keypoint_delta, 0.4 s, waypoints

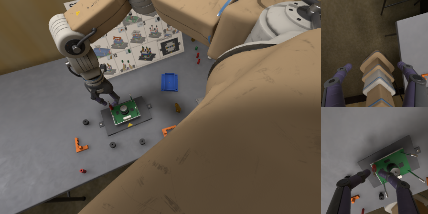R -208 531 324, 1 100 0, 99 -1 -11, 18, tips 0 -18 146, 0 17 146. L -448 408 -204, 0 100 -1, -21 1 98, 110, tips 0 64 146, 0 -63 147. Base. Head -54 60. Camera 617, 0 87 50, 100 0 0

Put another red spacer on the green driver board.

R548437522501500499501499499t500500500i500500500 L542536572512499478489500525t500490500i500517500 B500500500 E501500
